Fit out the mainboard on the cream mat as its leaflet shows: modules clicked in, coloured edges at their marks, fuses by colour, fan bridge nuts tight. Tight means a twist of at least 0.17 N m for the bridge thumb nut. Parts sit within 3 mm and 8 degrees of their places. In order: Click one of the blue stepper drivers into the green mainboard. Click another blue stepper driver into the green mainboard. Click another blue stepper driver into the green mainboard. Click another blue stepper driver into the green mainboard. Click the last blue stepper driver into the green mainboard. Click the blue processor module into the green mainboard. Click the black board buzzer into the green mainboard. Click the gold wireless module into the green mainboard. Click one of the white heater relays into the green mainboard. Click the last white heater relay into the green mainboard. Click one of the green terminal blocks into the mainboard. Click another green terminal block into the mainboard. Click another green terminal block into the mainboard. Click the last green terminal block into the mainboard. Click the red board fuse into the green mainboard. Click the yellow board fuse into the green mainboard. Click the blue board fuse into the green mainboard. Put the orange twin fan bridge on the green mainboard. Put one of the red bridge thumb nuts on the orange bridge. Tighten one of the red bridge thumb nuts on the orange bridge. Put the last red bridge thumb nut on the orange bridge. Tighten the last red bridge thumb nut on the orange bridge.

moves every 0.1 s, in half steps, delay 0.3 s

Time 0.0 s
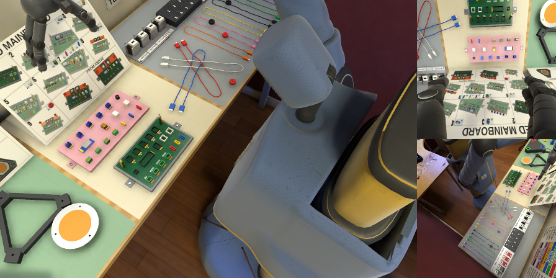C559 R410647414500600499438499422152t500408677i515590678m485590678e522558441

R501498497
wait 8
Rt500501500i500499500m500499500
R501502497t500509500i500491500m500491500
R501506497t500512500i500488500m500488500
Rt500511499i500489499m500489499
Rt500508499i500490499m500490499
Rt500506500i500489500m500489500
Rt500506500i500488500m500488500
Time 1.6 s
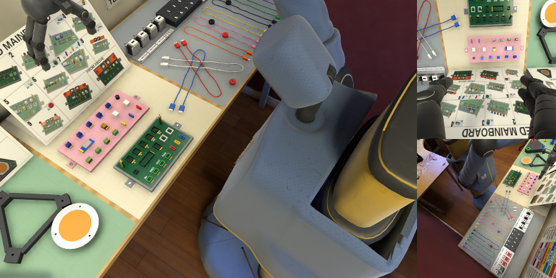C559 R410648414500600499438499422138t500419677i515579679m485579679e522558441

Rt500506500i500488500m500488500
Rt500507500i500488500m500488500
R500498496t500508500i500488500m500488500
R501496494t500509500i500488500m500488500
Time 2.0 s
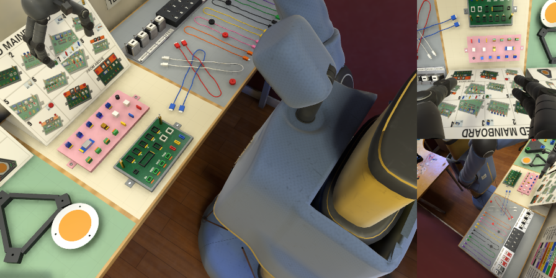C559 R410648414500600499438499422116t500427677i515566678m485566678e522558442

R501496494t500509500i500488497m500488497
Rt500509500i500488491m500488491
Rt500510500i500487485m500487485
Rt500510500i500488486m500488486
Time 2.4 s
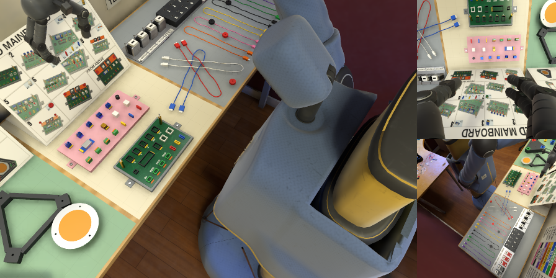C559 R410648413500600499438499422091t500437677i515551678m485551678e522558441

Rt500511495i500489491m500489491
Rt500512489i500490497m500490497 B495502501
Rt500512485i500490499m500490499 B485507502
Rt500512487i500494500m500494500 B473512504
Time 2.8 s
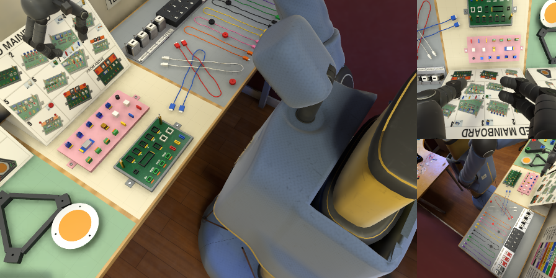C559 R410648413500600499438499422062t500449677i515533662m485533662e522558441

Rt500509493i500495500m500495500 B462517506
Rt500507497i500497500m500497500 B453521508
Rt500505500 B447524509
Rt500505500 B443525509
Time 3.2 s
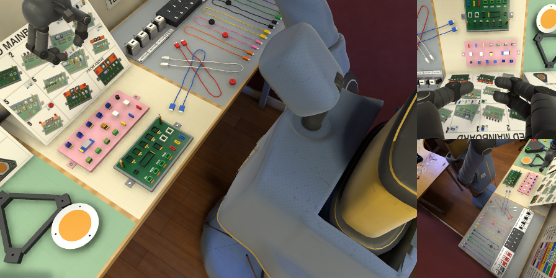C559 R413648404500600499439499421035t500466660i515523660m485523660e525558435

Rt500504500 B442526509
Rt500503499i500498499m500498499 B443525509
Rt500502500i500499500m500499500 B448523509
Rt500502499i500499499m500499499 B456519508
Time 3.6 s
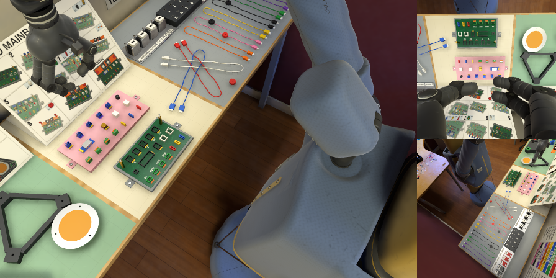C559 R424648378500600499441499420026t500473659i515521660m485521660e533558413

Rt500505498i500497499m500497499 B466515506
Rt500501500i500500499m500500499 B477510503
Rt500501501i500501501m500501501 B490505501
Rt500500501i500502501m500502501
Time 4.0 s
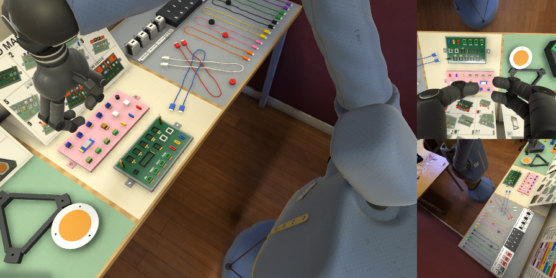C559 R433648354500600499443499418021t500476658i515520660m485520660e543558391

hold
hold
hold
hold
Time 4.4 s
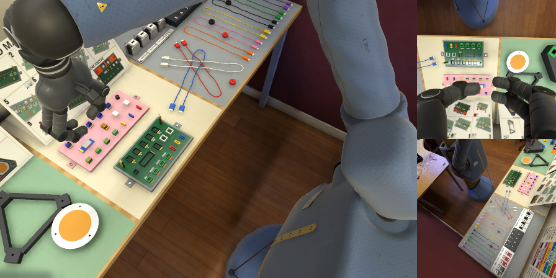C559 R435649351500600499443499418020t500477659i515520660m485520660e545558385

hold
hold
R501508497500498500500
R501520497500496500500t500501500
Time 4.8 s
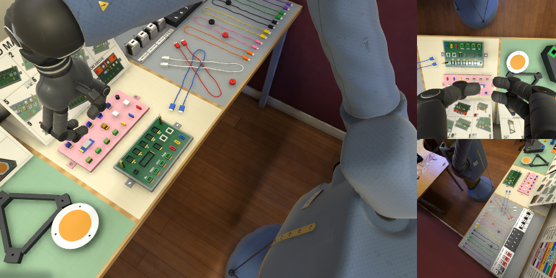C559 R436648350500600499443499418020t500478659i515520660m485520660e546558385

R501542497500486500500
R498560497500472500500
R498578497500452500500t500502499i500498499m500498499
R498588497500436500500t500502500i500498500m500498500e482518516
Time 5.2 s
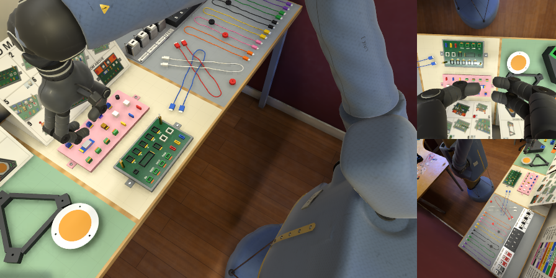C559 R435651350500600499445499416020t500478658i515520660m485520660e545559387

R498598497501426502500t500502499i500498499m500498499
R500600496501422502500t500504498i500497499m500497499
R500602496500424500500t500501500i500499500m500499500
R499604498500428500500t500502499i500498499m500498499e470524505
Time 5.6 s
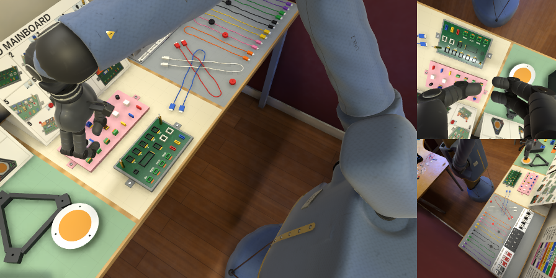C559 R435669350501600499480499402016t500480658i515519660m485519660e541563391

R499602498499438503500t500499502i500501501m500501501e471526502
R501598497499448503500
R501588497501464502500i500501501m500501501
R499572498501480502500t500499500
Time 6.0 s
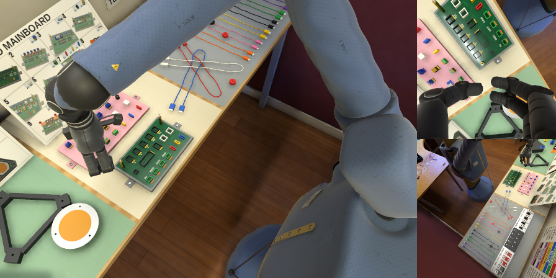C559 R434692350501600500534500406012t500482657i515517659m485517659e536567392

R501552497500492500500
R502530499
R502512499
R501502497
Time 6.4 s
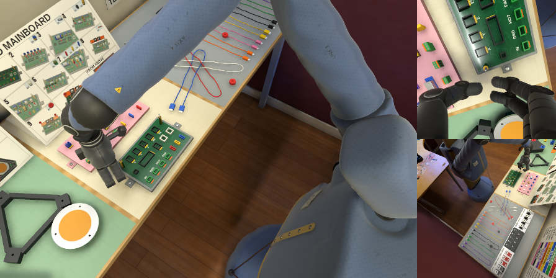C559 R434710350500600500555500417015t500481659i515518660m485518660e529574393

hold
hold
R494504494499498503500
R490510492
R493516493e486510497
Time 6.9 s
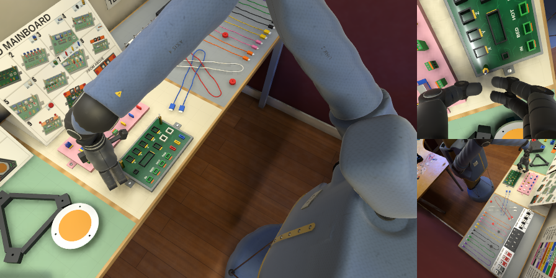C559 R434713350500600500555500417015t500480659i515518660m485518660e527576394

R496516493e486508497
R500514496e489510502
R501512497e492512505
R501510497e493510504
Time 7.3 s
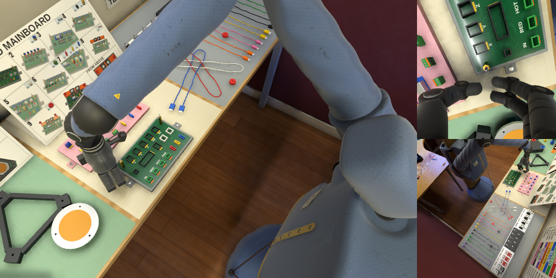C559 R433715349499600500556500417015t500480659i515518660m485518660e526577394

R501508497e492508503
R501506497e494506501
R499504498
hold
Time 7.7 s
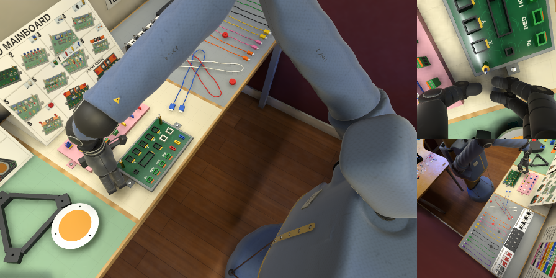C559 R433718349499600499556500417015t500480659i515518660m485518660e524579394

hold
R502498499
hold
hold
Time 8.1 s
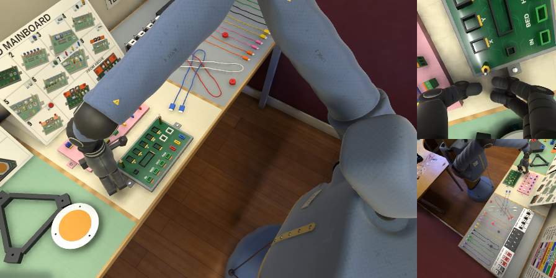C559 R433719349499600500556500417015t500480659i515518660m485518660e524579394

R501502497
R501506497
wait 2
R501500497i500500501
R501496497m500500501
R499488498
R497476499
R485462510498500501500
R468454520497500502500
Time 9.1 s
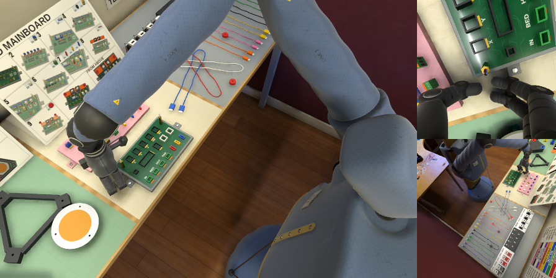C559 R433719349499600500556500417015t500480658i515518660m485518660e524579394

R447456536494500501500e499504506
R429464544492500503500e488514503
R419476551492500503500e478526507
R418484554492500503500e470534509
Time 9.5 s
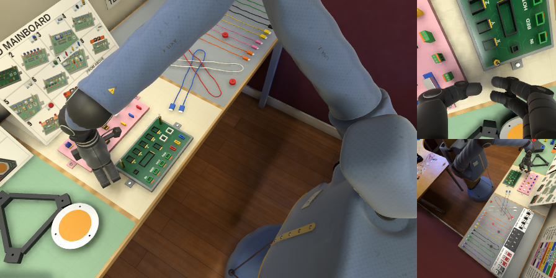C559 R428711352498600498556499417015t500480658i515518660m485518660e526577395

R419490555493502504500e468540508
R420494553492502505500e465544508
R429500544493500504500e464548511
R442504536495500503500e464554518
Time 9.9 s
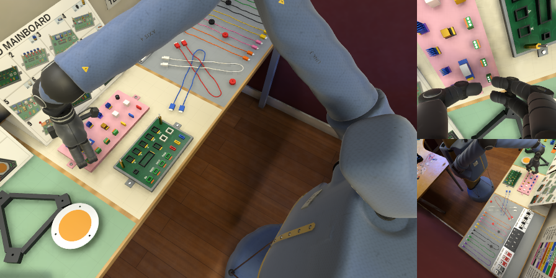C559 R411707364497600491556494417015t500480658i515518660m485518660e522582396

R464510522e473544517
R483510511499500503500
R496504500
R499500498
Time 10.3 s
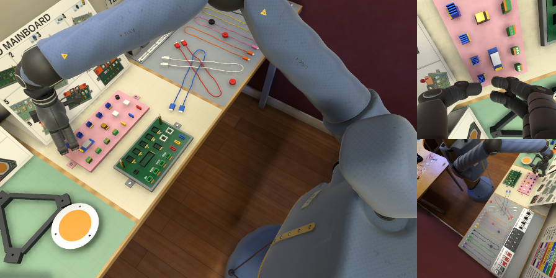C559 R397708373495599486556491417015t500480658i515518660m485518660e515591398

hold
hold
R501504497
R501512497500502500500
R500518496
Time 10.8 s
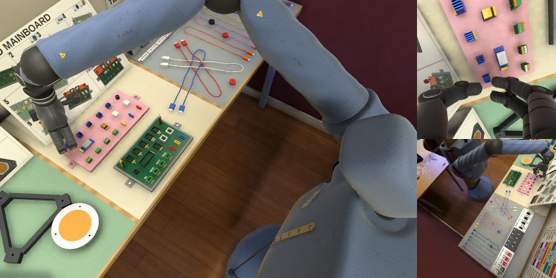C559 R396709374494599486556491418015t500480658i515518660m485518660e513594400

R501518494
R501516494
R500510496
R501506497
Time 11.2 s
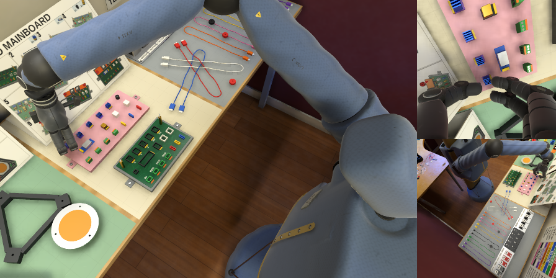C559 R395712374494599486555491417015t500480658i515518660m485518660e513595400

hold
R501498497
hold
Rt500505500i500495500m500495500
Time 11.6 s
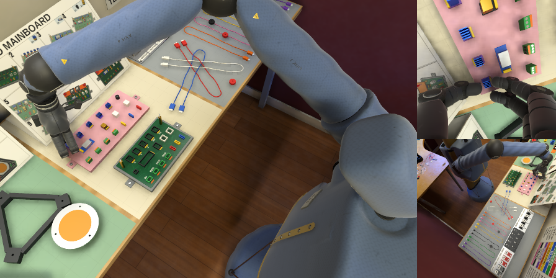C559 R395715373494599486555491417015t500480658i515518660m485518660e512597401

hold
Ri500495500m500494500
Rt500504500i500495500m500494500
Rt500498500i500500499m500494500
Rt500500499i500498499m500499499
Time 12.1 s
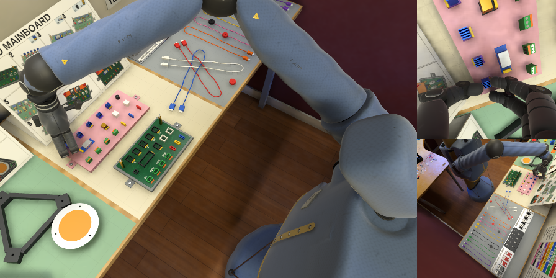C559 R395715373494599486555491417008t500484658i515515660m485515660e512597401

Rt500502498i500497498m500499498
Rt500505497i500495498m500498498
Rt500506497m500497498
Rt500506497i500494497
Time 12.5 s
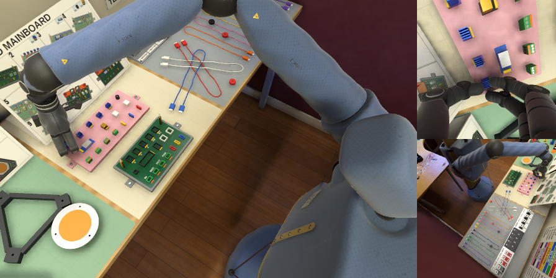C559 R395715373494599486555491417005t500484659i515513660m485509660e512597401

R501500497t500506497i500493497m500498499
R501506497
R501500497
R501484497
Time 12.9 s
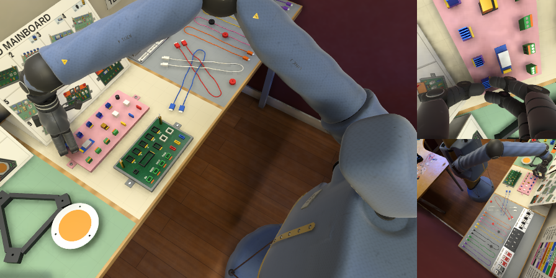C559 R395715373494599486555491417003t500485658i515514661m485507658e512597401

R510470501
R526460505
R551464510
R576472516
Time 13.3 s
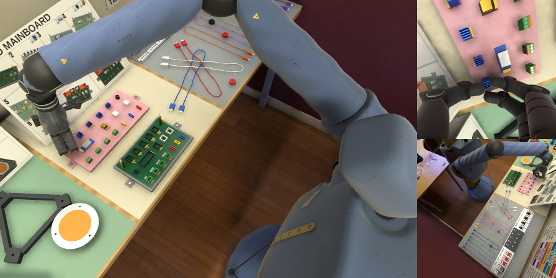C559 R395713373494599486555491417002t500485658i515514661m485506658e512596401

R594478522e566462553
R602484524e572462554
R604488523
R604492523
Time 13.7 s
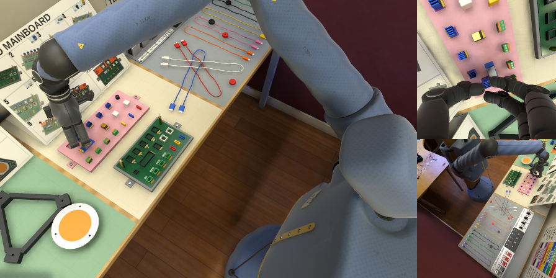C559 R408707376494599486555492417002t500485658i515514661m485506658e521589407

R602496524
R602496524e574482550
R602500524501498497500e575482545
R604502523e575488545
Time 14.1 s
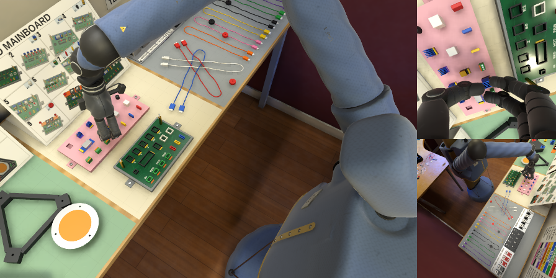C559 R430705381493599486555492417002t500485658i515514661m485506658e538582420

R593506520e565506556
R579508517e552526564
R552514512
R526518505
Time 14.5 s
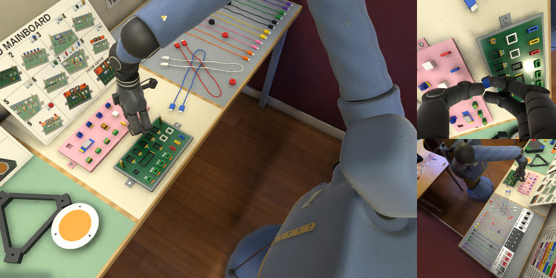C559 R451705387494599486556492417002t500485658i515514661m485506658e556577430

R509512499
hold
hold
R501498497
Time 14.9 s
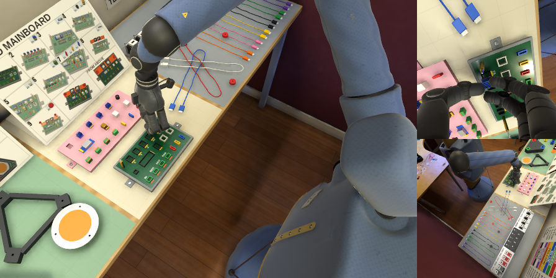C559 R461709389494599486556491417002t500485658i515514661m485506658e564581439

Ri500491496
R501500497500502500500
R500504500499506503500
R500506500499508503500
R502506499
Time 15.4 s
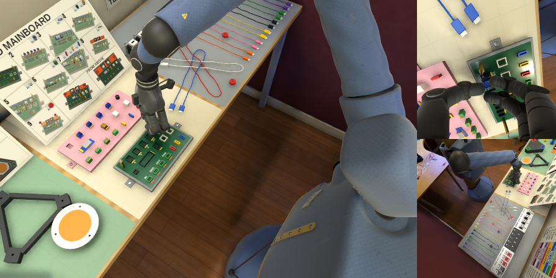C559 R461709389495599486555491417002t500485658i515514661m485506658e564581440

hold
R500502496
R500504496
hold
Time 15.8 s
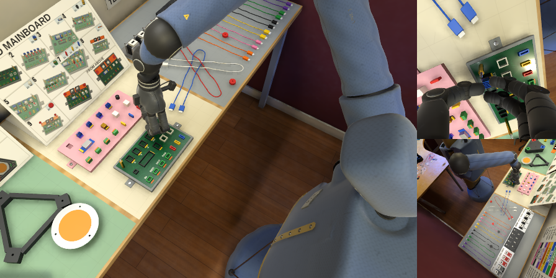C559 R461711389493599486552491415002t500485658i515514661m485506658e564583441

hold
hold
R500504496506492501500t500508496i500490495m500497499
R501506494508484502500i500489495
R501510494506488501500
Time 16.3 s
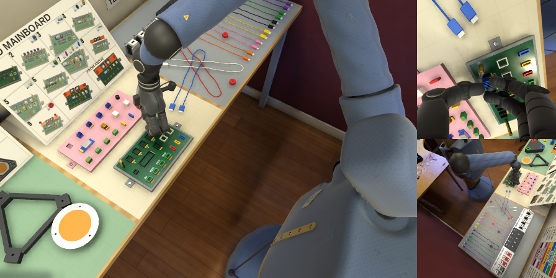C559 R461711389493599486552492415002t500485658i515514661m485506658e564583441

R500512496
R500516496500498500500
R500518496
R500520496t500509496i500489496
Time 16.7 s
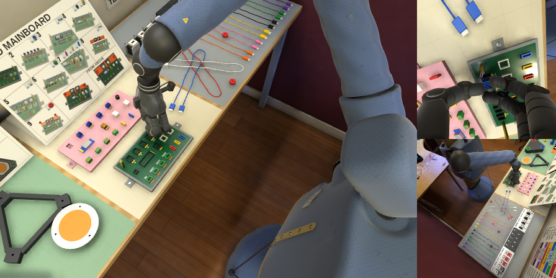C559 R461711389493599489558495419000t500485658i515514661m485503657e563581439

R500522496
hold
hold
R500506496
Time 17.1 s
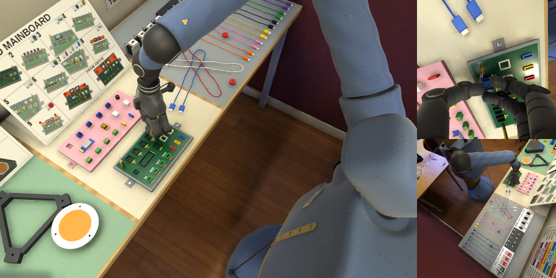C559 R461712389493599489559495419000t500486658i515514660m485503657e562582439

R500500496t500507497i500492498
R500498496t500502499i500497499
Rt500499499i500500499m500501500
Rt500497499i500502499m500502500
Rt500496500i500504500m500504500
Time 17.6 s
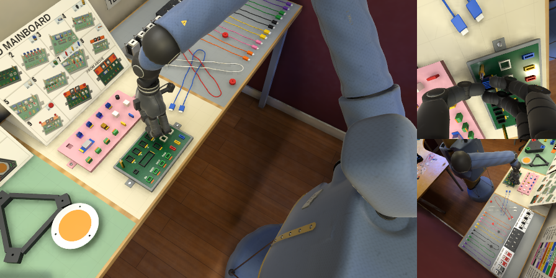C559 R461713389494599489559495419000t500486658i515514660m485503657e561582439

Rt500495500i500505500m500505500
Ri500505501m500512502
Rt500498501i500501501m500511503
Rm500509503
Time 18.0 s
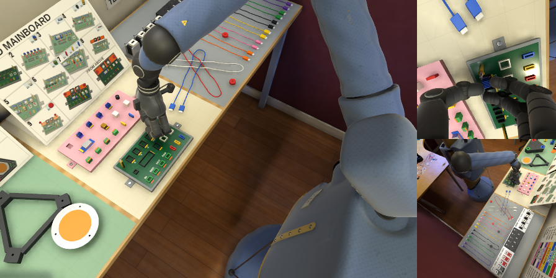C559 R461713388493599489559495419005t500483658i515516659m485505657e562582439

Ri500499500
Re499498498
R501488497
R499478498m500501500
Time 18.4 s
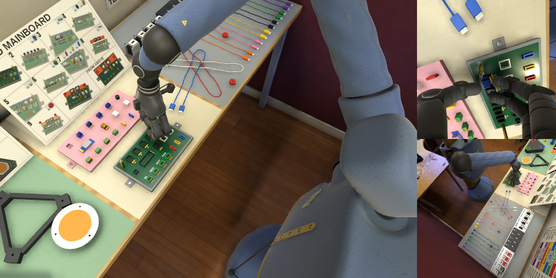C559 R461713388493599489559495419016t500479659i515519660m485516659e562582440

R488470500
R474470500
R449474501497502499500
R423478505496504500500t500501499e456510483
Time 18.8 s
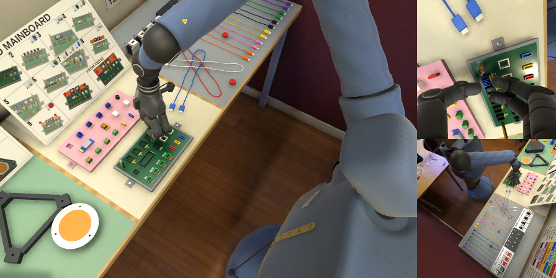C559 R461711388493599489559495419016t500479659i515519660m485518660e562581439

R408486508496502500500t500501500e443514477
R401490508497502502500e436520474
R398494507495502503500e433528476
R398496507495502503500e432532474
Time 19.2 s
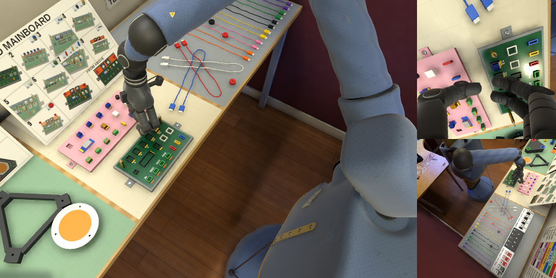C559 R451706390493599487558493419017t500479659i515519660m485519660e557581435

R399500509495504503500e428536472
R401504508497504502500
R414510506497502502500
R431514503498502504500
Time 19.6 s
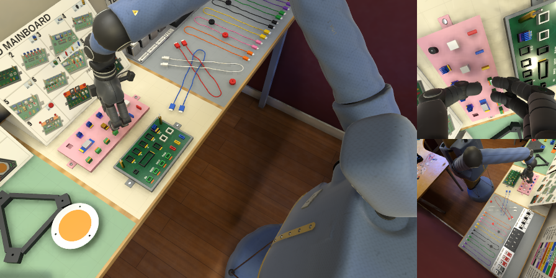C559 R429705392493598483557490418016t500480659i515519660m485519660e543585429

R457514503
R481514500
R494508499
hold
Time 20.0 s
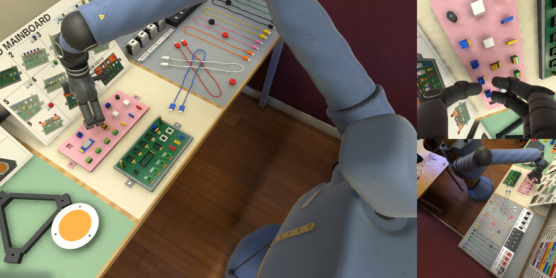C559 R411707394492598480556488418016t500480659i515519660m485519660e530593423

R501498497500500500500
hold
hold
R502506499
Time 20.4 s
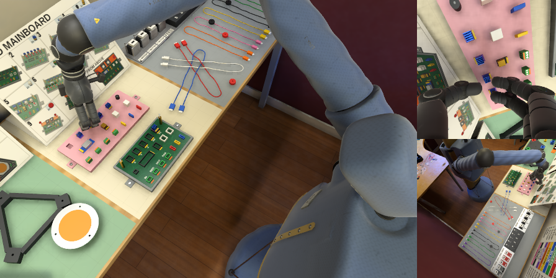C559 R408709394491598480555488418016t500480659i515519660m485519660e528595423

R503514498
R502518496
R499516494500498500500
R499512494
R500510496500500500500
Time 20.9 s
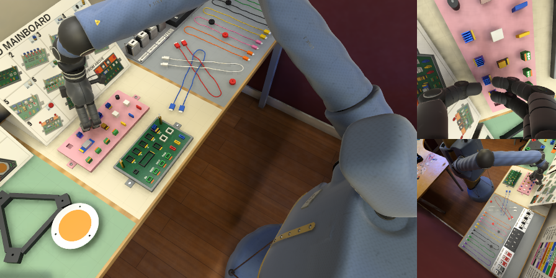C559 R408711394491598480555488418016t500480659i515519660m485519660e527596423

hold
R499500498
Rt500504500i500496500m500496500
R501500497t500505500i500495500m500495500
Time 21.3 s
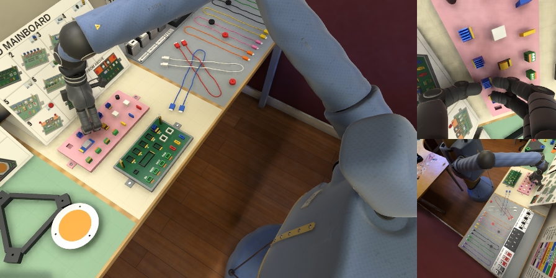C559 R408715393491598480556488418016t500480659i515519660m485519660e526598424

Ri500495500
R501498497t500504500i500495500m500495500
Rt500499500i500499500m500495500
Ri500501500m500495500
